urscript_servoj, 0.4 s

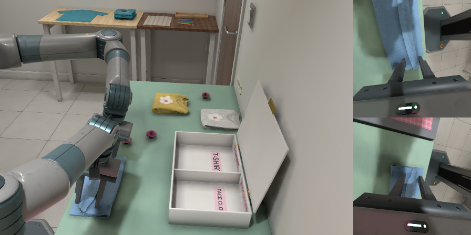R joints 94 28 -103 108 -76 81 -12, 493 -92 29, -25 0 -97, -97 1 25, 45. L joints 89 28 -97 107 102 -86 -13, 495 92 29, -26 0 -97, -97 1 26, 45. Torso joints 599. Base. Camera 747 -707 723, -1 84 -54, 100 3 4
servoj([1.6339, 0.4843, -1.8015, 1.8853, -1.3306, 1.4108, -0.2125]) # right
rq_move(165) # right
servoj([1.5574, 0.4941, -1.6993, 1.8718, 1.7722, -1.4967, -0.2235]) # left
rq_move(165) # left
set_torso([0.599])
set_base([0.000, 0.000, 0.0000])

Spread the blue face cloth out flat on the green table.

servoj([1.6373, 0.5041, -1.8069, 2.0004, -1.3470, 1.3875, -0.1192]) # right
servoj([1.5666, 0.5131, -1.7133, 1.9880, 1.7685, -1.4665, -0.1309]) # left
set_base([0.000, 0.000, 0.0001])
